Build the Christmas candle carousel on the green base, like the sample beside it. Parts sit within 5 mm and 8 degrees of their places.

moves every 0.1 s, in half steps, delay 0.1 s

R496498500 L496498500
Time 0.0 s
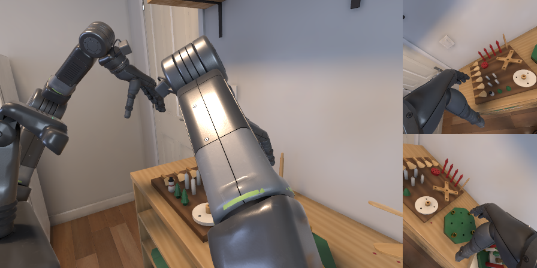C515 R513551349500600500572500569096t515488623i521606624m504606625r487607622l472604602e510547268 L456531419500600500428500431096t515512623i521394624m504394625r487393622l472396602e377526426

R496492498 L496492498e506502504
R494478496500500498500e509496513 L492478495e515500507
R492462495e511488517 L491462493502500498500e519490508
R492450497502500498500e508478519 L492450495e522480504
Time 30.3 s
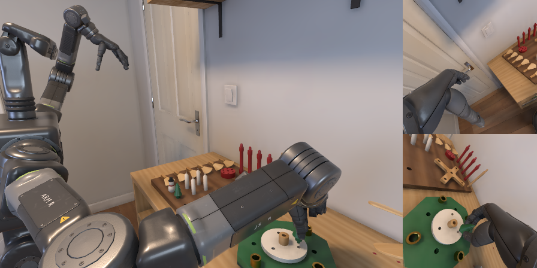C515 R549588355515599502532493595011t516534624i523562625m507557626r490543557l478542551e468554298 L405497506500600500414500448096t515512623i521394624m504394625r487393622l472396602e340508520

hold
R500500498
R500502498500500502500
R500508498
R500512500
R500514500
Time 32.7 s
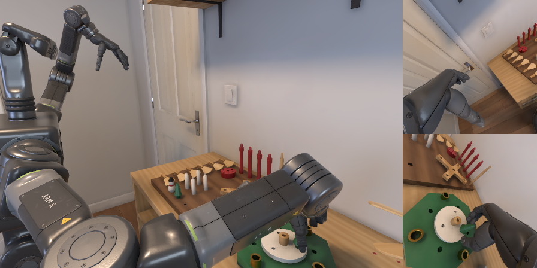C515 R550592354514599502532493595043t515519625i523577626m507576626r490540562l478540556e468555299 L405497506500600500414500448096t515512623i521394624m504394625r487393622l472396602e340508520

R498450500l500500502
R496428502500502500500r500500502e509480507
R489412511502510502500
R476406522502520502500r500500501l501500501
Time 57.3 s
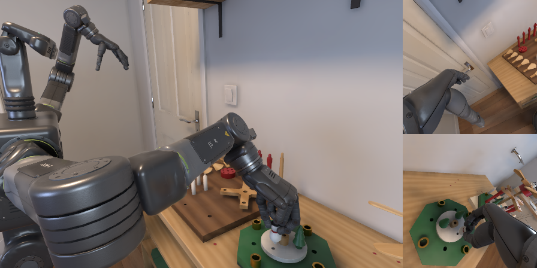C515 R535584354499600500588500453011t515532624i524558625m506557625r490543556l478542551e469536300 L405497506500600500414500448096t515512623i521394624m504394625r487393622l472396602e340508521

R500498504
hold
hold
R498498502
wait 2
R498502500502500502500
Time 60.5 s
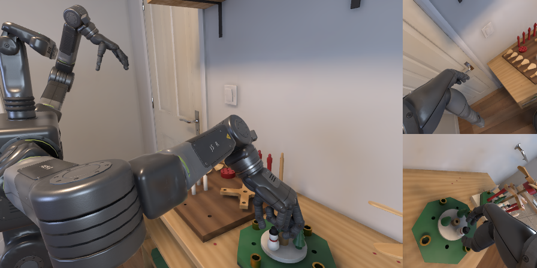C515 R535583354497600502588503453035t514522624i524572626m506572625r490539564l479539559e469536300 L405497506500600500414500448096t515512623i521394624m504394625r487393622l472396602e340508520

R475450540r500501502l500500501
R458460565500498500500
R445474582500496500500
R438490591498494500500e524462546
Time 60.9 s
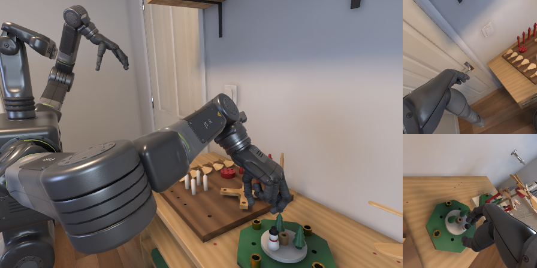C515 R529575364497600502588503453035t514522624i524572626m506572625r490540566l479539560e471532303 L405497506500600500414500448096t515512623i521394624m504394625r487393622l472396602e340508520

R436502593498494500500e526462552
R434510589500492500500e525468556
R434516589500492500500e527472562
R436516589500492498500e528474573
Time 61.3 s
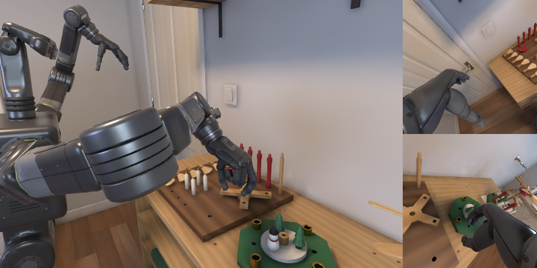C515 R514576385498600501591502459035t514522624i524572626m506572625r490540566l479539560e478524317 L405497506500600500414500448096t515512623i521394624m504394625r487393622l472396602e340508520

R436520591500492498500e527476581
R436520591500490500500e525478588
R436518591500490500500e520478594
R438512591500492500500
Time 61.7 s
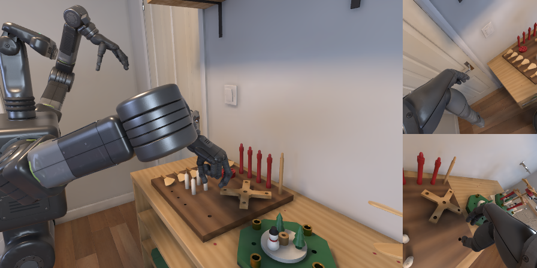C515 R501580404499600500593501464035t514522624i524572626m506572625r490540566l479539560e483519335 L405497506500600500414500448096t515512623i521394624m504394625r487393622l472396602e340508520

R440512589500494500500
R449506584500496498500
R456506571500496500500
R470502552e497494560
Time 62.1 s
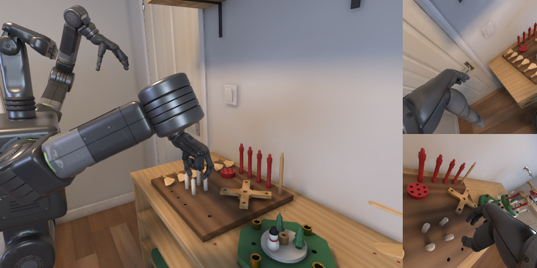C515 R491582420500600500595500467035t514522624i524572626m506572625r490540566l479539560e485517352 L405497507500600500414500448096t515512623i521394624m504394625r487393622l472396602e340508520

R481502531e495492538
R493500511
hold
hold
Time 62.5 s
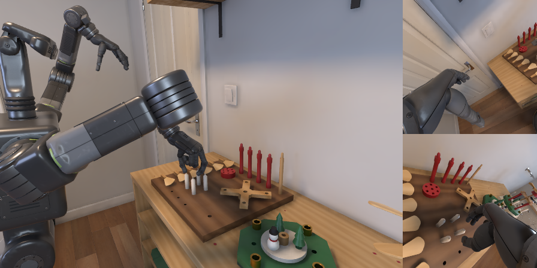C515 R488583427500600500595500468035t514522624i524572626m506572625r490540566l479539560e484516361 L405497507500600500414500448096t515512623i521394624m504394625r487393622l472396602e340508521

hold
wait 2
R500498496
R501498494
hold
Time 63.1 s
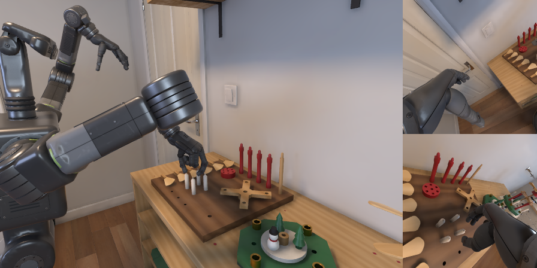C515 R488583426500600500595500468035t514522624i524572626m506572625r490540566l479539560e484516360 L405497507500600500414500448096t515512623i521394624m504394625r487393622l472396602e340508521

hold
hold
R500506496t501503500i500497500m500497500
R500516496t501505500i500494500m500495500
R500532496m500495500
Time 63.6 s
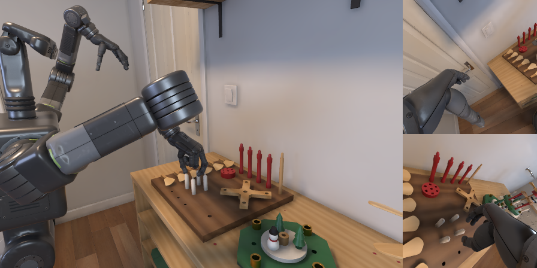C515 R488584426500600500595500468032t515523624i524571626m506570625r490540566l479539560e484516360 L405497507500600500414500448096t515512623i521394624m504394625r487393622l472396602e340508521

R500542496t500504500i500494500m500495500
R500538496t500504500i500494500m500495500
R500524498t500504500i500494500m500495500
R498512498500500498500t500504500i500494500m500495500
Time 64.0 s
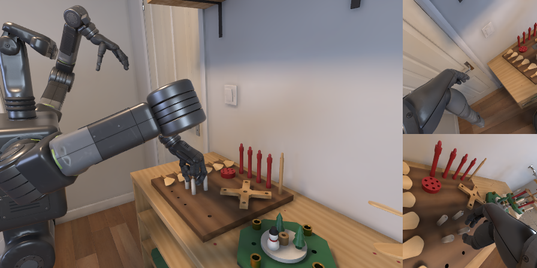C515 R488591426500600500595500468020t515529624i524563626m506564626r490540566l479539560e486520361 L405497507500600500414500448096t515512623i521394624m504394625r487393622l472396602e340508521

Rt500504500i500494500m500495500
Rt500504500i500494500m500495500
Rt500504500i500494500m500495500
Rt499500500m500495500
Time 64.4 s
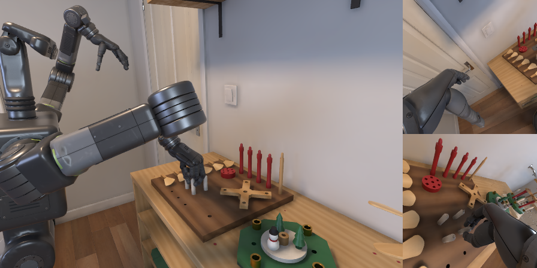C515 R488593426500600500595499468010t515533624i524556626m506558626r490540566l479539560e486521362 L405497507500600500414500448096t515512623i521394624m504394625r487393622l472396602e340508521

Rt500499500i500499499m500494500
Rt500503499i499496498m500499499
Rt501509498i499495499m500499499r500500499l500500499
R500496498t501512497i499494499m500499498r500500497l501500497
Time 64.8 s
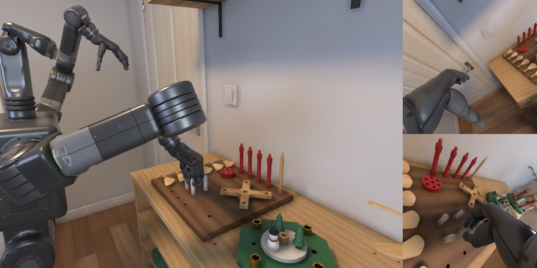C515 R488593426500600500595499468008t515532625i524554626m506554626r490540566l479539560e486521362 L405497507500600500414500448096t515512623i521394624m504394625r487393622l472396602e340508521

R500488498m500497498
R500476498m500496498r500500497
R500458496i498494498r500500497l501500497
R502444494
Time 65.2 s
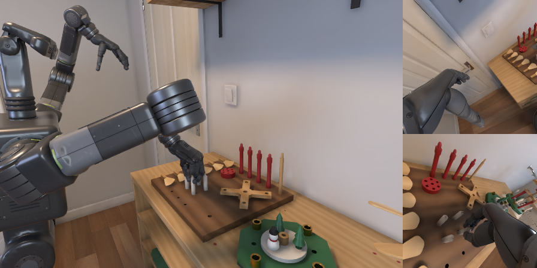C515 R488590426500600500595500468005t514534624i525554626m506555625r490540563l479539557e486520362 L405497507500600500414500448096t515512623i521394624m504394625r487393622l472396602e340508521

R518440481t502509498r500500497e491472467
R539444467r500500497l500500498e492478449
R563454447e494488427
R580468434e497504417
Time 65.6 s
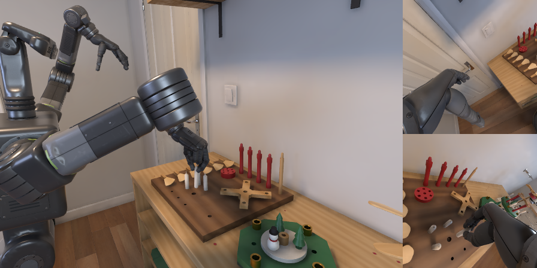C515 R493578421500600500595500468005t516534625i524553626m506555625r491540559l479539554e484515355 L405497507500600500414500448096t515512623i521394624m504394625r487393622l472396602e340508521

R590480427r499501498l500501499e497516413
R593488425e495520419
R592496427e492522425
R592500427r500501499l500501499e491524435
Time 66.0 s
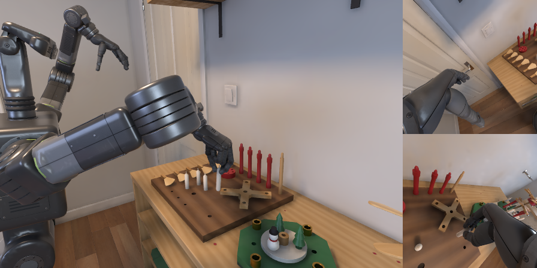C515 R512574407500600500595500468005t516534625i524553626m506555625r490541557l479540552e483517338 L405497506500600500414500448096t515512623i521394624m504394625r487393622l472396602e340508521

R590506429m500495498e493526445
R592506429t500509497i499495498r500502499l500501499e492526451
R592508429t500510497e493526459
R592510427t500511496m500494497e495522469
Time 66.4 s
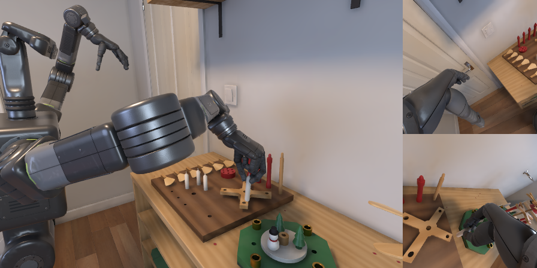C515 R531576392500600500595500468005t515534625i524553626m506555626r490542556l478541551e481523326 L405497506500600500414500448096t515512623i521394624m504394625r487393622l472396602e340508521

R592506429t501512496i498494498
R590506429
R584502435
R573500444
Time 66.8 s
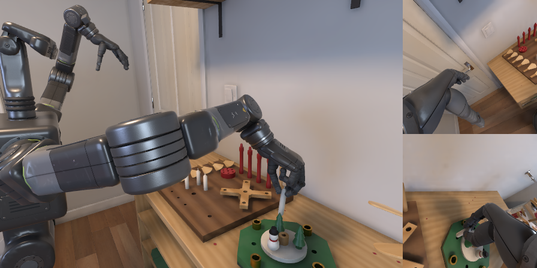C515 R550578377500600500595500468005t515535624i524553626m507555625r490543556l478541551e480527320 L405497506500600500414500448096t515512623i521394624m504394625r487393622l472396602e340508521

R552498460
R530500476
R513498491t500510497i499495498
Rt500508498m499495498
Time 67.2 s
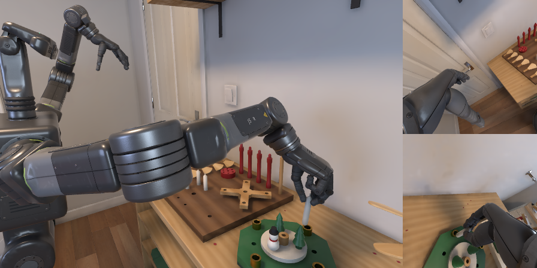C515 R560578369500600500595500468005t515534624i524553626m507555625r490543556l478541551e481530320 L405497506500600500414500448096t515512623i521394624m504394625r487393622l472396602e340508521

hold
Ri499496499
hold
hold
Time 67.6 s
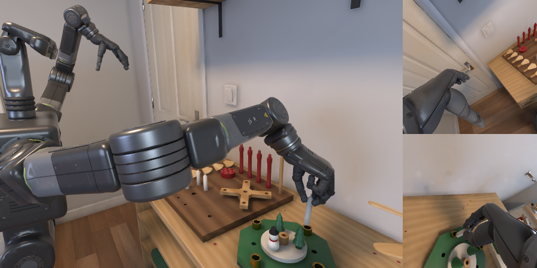C515 R560578369500600500595500468005t515534624i525552626m506555626r490543556l478541551e481530320 L405497506500600500414500448096t515512623i521394624m504394625r487393622l472396602e340508521

R496498502
Re500494502
hold
R498496502
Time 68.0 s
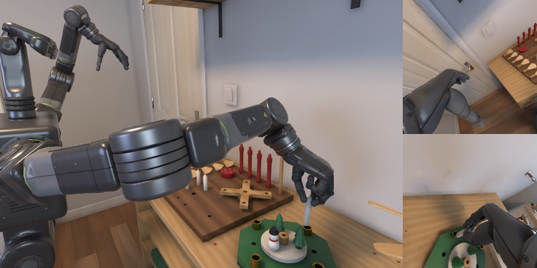C515 R560578369500600500595500468005t515534624i525552626m506555626r490543556l478541551e481529320 L405497506500600500414500448096t515512623i521394624m504394625r487393622l472396602e340508521

hold
hold
R498498500500500498500
R498500500500500496500
R500500500502500494500
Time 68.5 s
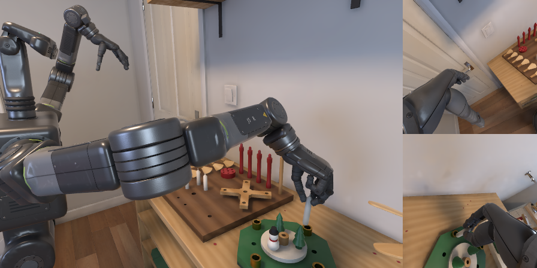C515 R560578370502600500595498468005t515534624i525552626m506555626r490543556l478541551e480529320 L405497506500600500414500448096t515512623i521394624m504394625r487393622l472396602e340508521

R500500500502500494500
R498500500502500494500
R498500500502500494500
R500502500502500494500
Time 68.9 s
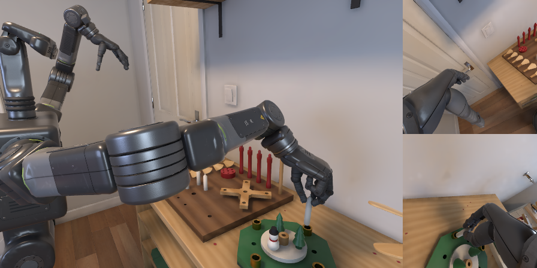C515 R560579370506600502595495468005t515534625i525552626m506555626r490543556l478541551e480530318 L405497506500600500414500448096t515512623i521394624m504394625r487393622l472396602e340508521

R500502500
R498506500500500498500
R498506500
R498508500
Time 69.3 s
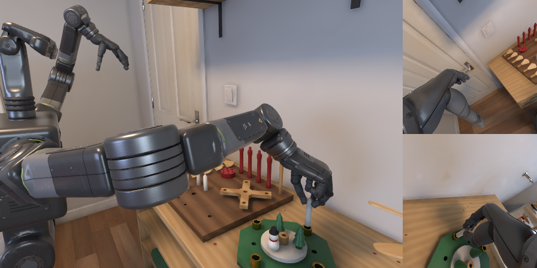C515 R560580370508600502595493468005t515534624i525552626m506555626r490543556l478541551e480531317 L405497506500600500414500448096t515512623i521394624m504394625r487393622l472396602e340508521

R498510500
R498516500
R500518500
R500520500
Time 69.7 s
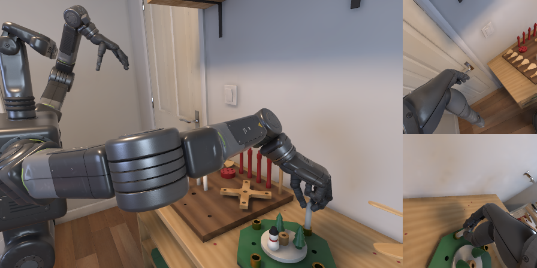C515 R560583370508600502595493468005t515534624i525552626m506555625r490543556l478541551e480532317 L405497506500600500414500448096t515512623i521394624m504394625r487393622l472396602e340508521

R498522500t501510497i498495498
R498518498t501511496m500495497
Rt501513496i498495498m500494497
Rt501512496
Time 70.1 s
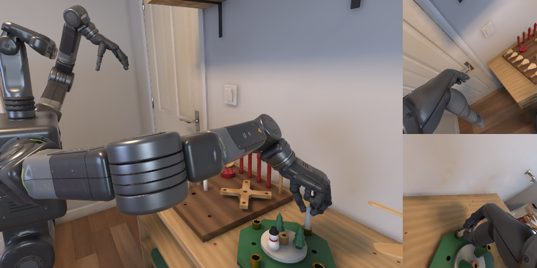C515 R560585370508600502595493468004t516535624i524552626m506555625r490543556l478541551e480533317 L405497506500600500414500448096t515512623i521394624m504394625r487393622l472396602e340508521

Ri498494498
Rt501509497i499495498m500495498
R498500500t500503499i500498499m500498499
R498498500t500499500i500501500m500501500
Rt500499500i500502500
Rt500498500i500502500m500502500
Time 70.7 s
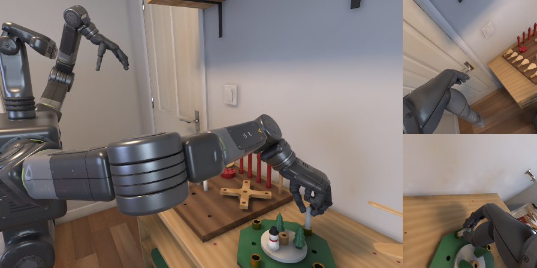C515 R560585370508600502595493468007t516533624i525554626m506556625r490543556l478541551e480533317 L405497506500600500414500448096t515512623i521394624m504394625r487393622l472396602e340508521

Rt500498500i500503500m500503500
Rt500494500i500507500m500507500r500499501l500499501
Rt500490500i499516499m500513500r500499504l500499504
R500494500t500489500i499516499m500513500l500499503
R500484500t500494500i499511500r500499507l501499506
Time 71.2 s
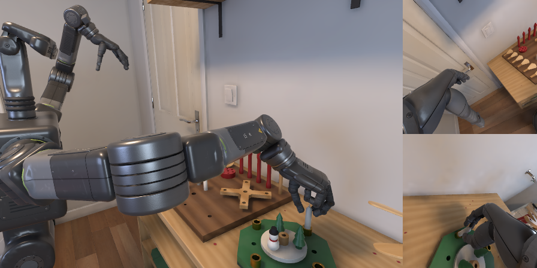C515 R560586370508600502595494468025t516525624i524565625m506566625r490542559l478540554e480533317 L405497506500600500414500448096t515512623i521394624m504394625r487393622l472396602e340508521

R498472500
R496458500r500499505l501499504e496478502
R494446503r500500502e494474501
R478446520r500500501
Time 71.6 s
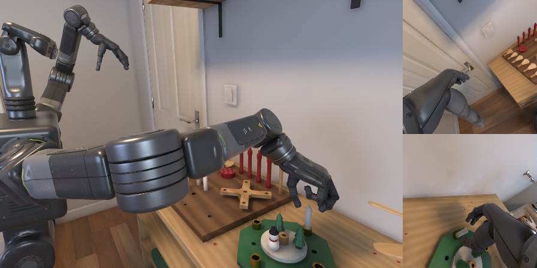C515 R560579370508600502595493468036t515521624i524572626m506572625r490540565l479539559e479529317 L405497506500600500414500448096t515512623i521394624m504394625r487393622l472396602e340507521

R459458537i500499500
R437468557
R420482570498500502500
R411494575e504476524
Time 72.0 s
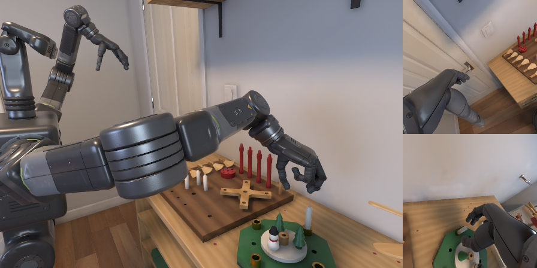C515 R553572377508600502595493468036t515521624i524572626m506572625r490540566l479539559e479527319 L405497506500600500414500448096t515512623i521394624m504394625r487393622l472396602e340508521

R410502573500500504500
R408510571500500504500
R410514571499500506500
R410518571e512482551
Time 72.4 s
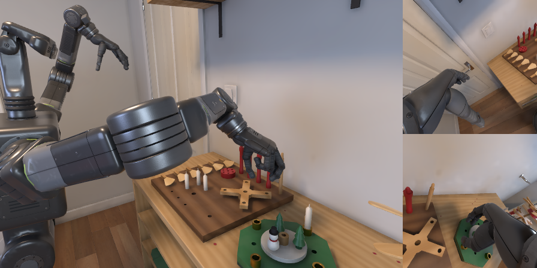C515 R532573394506600501595495468036t515521624i524571626m506572625r490540566l479539559e482523327 L405497506500600500414500448096t515512623i521394624m504394625r487393622l472396602e340507521

R410518571500500504500e511480559
R410518569498500504500e511480565
R412516569498500506500e510482575
R412516571
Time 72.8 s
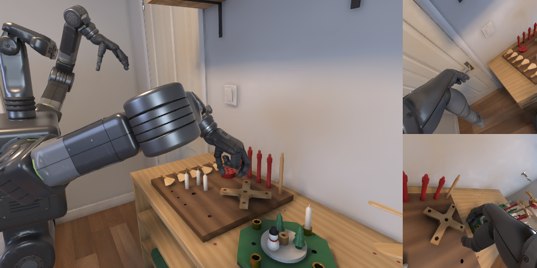C515 R516576407504600501595496468036t515521624i524571626m506572625r490540566l479539559e483519336 L405497506500600500414500448096t515512623i521394624m504394625r487393622l472396602e340508520

R410518571500500504500
R412516571500500504500
R414514571e494488592
R420512566
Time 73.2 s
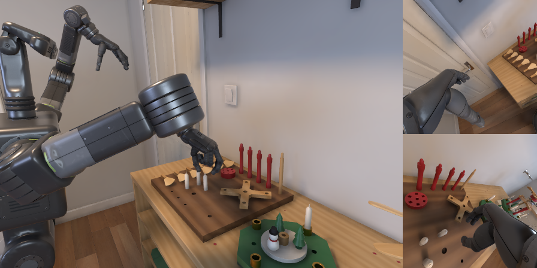C515 R495581424501600500595499468036t515521624i524571626m506572625r490540566l479539559e484517359 L405497506500600500414500448096t515512623i521394624m504394625r487393622l472396602e340508521

R431508556500498502500
R450506540
R470506524
R487504509
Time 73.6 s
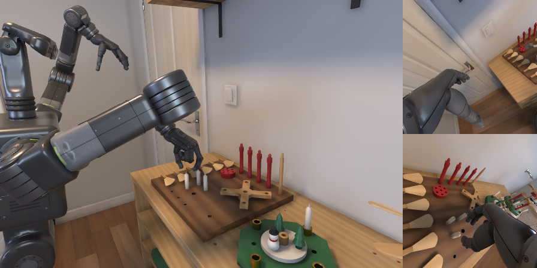C515 R483582435501600499595499469036t515521624i524571626m506572625r490540566l479539559e483516370 L405497507500600500414500448096t515512623i521394624m504394625r487393622l472396602e340508520

hold
hold
hold
hold
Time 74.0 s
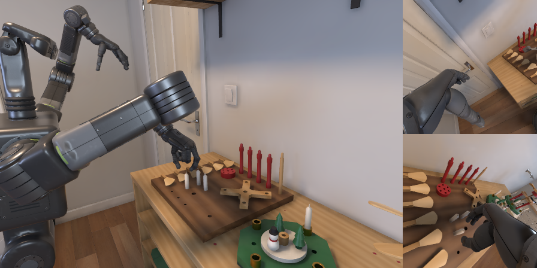C515 R482583436500600499595500469036t515521624i524571626m506572625r490540566l479539559e483517372 L405497506500600500414500448096t515512623i521394624m504394625r487393622l472396602e340508520

hold
R500498496
R502498494
hold
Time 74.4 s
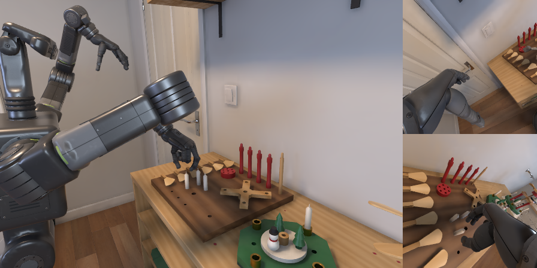C515 R482583436500600499595500469036t515521624i524571626m506572625r490540566l479539559e483517372 L405497507500600500414500448096t515512623i521394624m504394625r487393622l472396602e340508520

hold
hold
R498506498t500503500i500496500m500498500
R498516498502502500500t500505500i500494500m500495500
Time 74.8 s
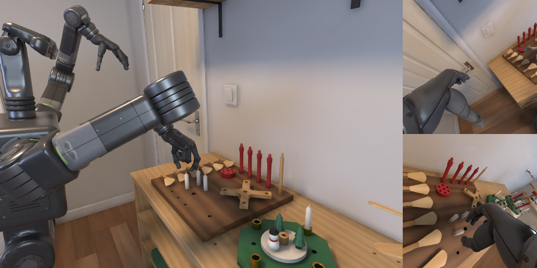C515 R482583436500600499595500469036t515521624i524571626m506572625r490540566l479539559e483517372 L405497507500600500414500448096t515512623i521394624m504394625r487393622l472396602e340508520

R500532498i500494500
R500540498t499504500i500494500m500495500
R500536498t499504500i500494500m500495500
R500524498t500504500i500494500m500495500
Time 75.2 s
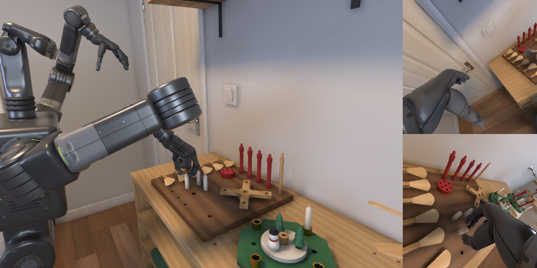C515 R482590436500600500595500468024t515527624i524564626m506566625r490540566l479539559e484520373 L405497507500600500414500448096t515512623i521394624m504394625r487393622l472396602e340508520

R500512498t500504500i500493499m500495500
Rt500504500i500493499m500495500
Rt500504500i500494500m500495500
Rt500504500i500496500m500495500
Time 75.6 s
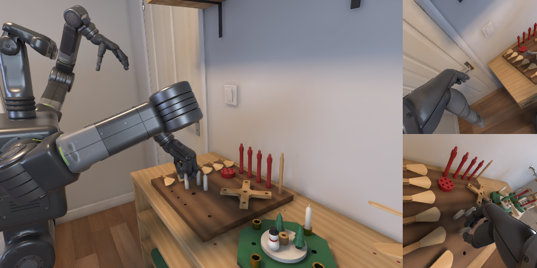C515 R482593436500600500595500468012t515531624i524556625m506560625r490540566l479539559e484522374 L405497507500600500414500448096t515512623i521394624m504394625r487393622l472396602e340508520

Rt500499500i500501500m500495500
Rt500499500m500495500
Rm500495500
Rt500505499i499497499m500500499
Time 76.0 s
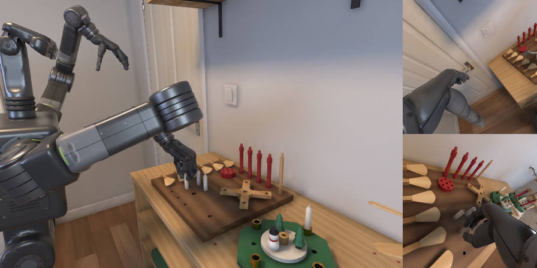C515 R482592436500600500595500468009t515531625i524556625m506554626r490540566l479539559e484522374 L405497507500600500414500448096t515512623i521394624m504394625r487393622l472396602e340508520

Rt501509498i499496499m500500499r500500498l500500498
R498488498r500500497
R498476498i499496499m500498498l501500497e494480496
R500458496t501507498m500496498r500500497
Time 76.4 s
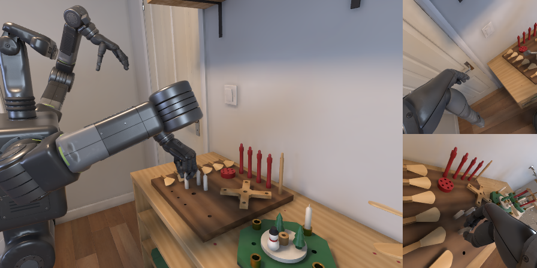C515 R482591436500600500595500468007t515533624i524555625m506556625r490540563l479539557e484522374 L405497507500600500414500448096t515512623i521394624m504394625r487393622l472396602e340508520

R502444494i499495498r500500497l501501498
R514440481l500500498e493468469
R527442464r500500497l500500498e486452453
R545450442t501508498i499496499l500500498e490458427
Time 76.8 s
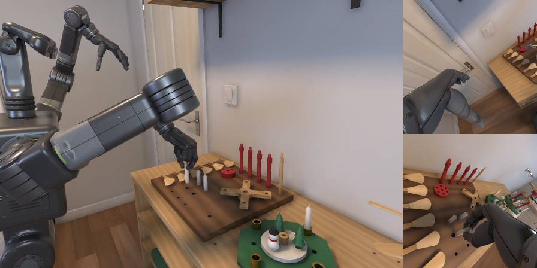C515 R484581434500600500595500468006t515533624i524554625m506555625r490540560l479539555e483515370 L405498507500600500414500448096t515512623i521394624m504394625r487393622l472396602e340508521

R557456422
R564466411r500501498l500501498
R566472409i499495498
R566476407t501509497i499494498l500501499e493512397
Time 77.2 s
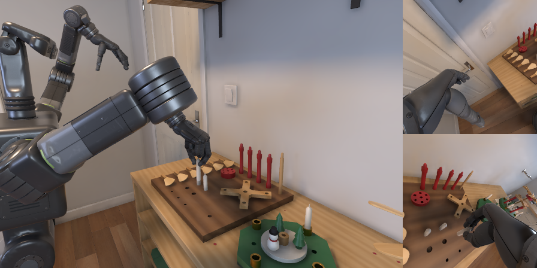C515 R497572416500600500595500468006t515534624i524554626m506555625r490541558l479540552e482512346 L405497506500600500414500448096t515512623i521394624m504394625r487393622l472396602e340508521

R566478407t501510497m500496498r499501499l500501499e486514399
R564482405t501511497
R564484407r499501499l500501499
R564486407r500501499
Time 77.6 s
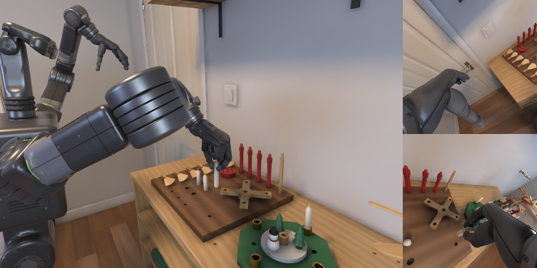C515 R509568399500600500595500468006t515534624i524554626m507555625r490542557l478541551e479514330 L405497506500600500414500448096t515512623i521394624m504394625r487393622l472396602e340508521

R564490407
R566494405
R566496405
R566498407
